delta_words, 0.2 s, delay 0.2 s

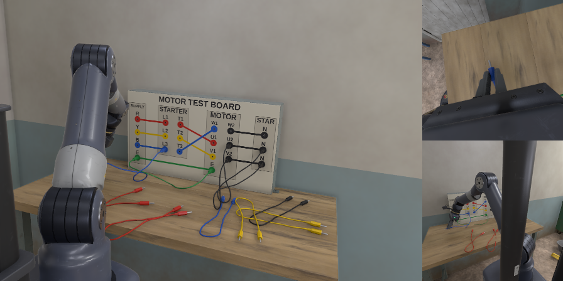R -424 389 1182, -48 87 11, 22 0 97, 12. Base. Camera 503, 1 25 97, 100 -5 0

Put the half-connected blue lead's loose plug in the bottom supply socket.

R right 14 up 18 away 27 cw 18 close 12 B500500500
